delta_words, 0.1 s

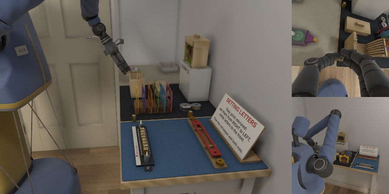R -120 381 1239, 53 84 -12, 13 -22 -97, 6, tips 0 -15 175, 15 10 175, -15 18 178. Base. Camera 481, 0 41 91, 100 0 0

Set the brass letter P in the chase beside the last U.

R left 25 up 23 near 50 tipaway 1 cw 6 tipleft 2 close 6t500507497i500500500m500490496 B500500500
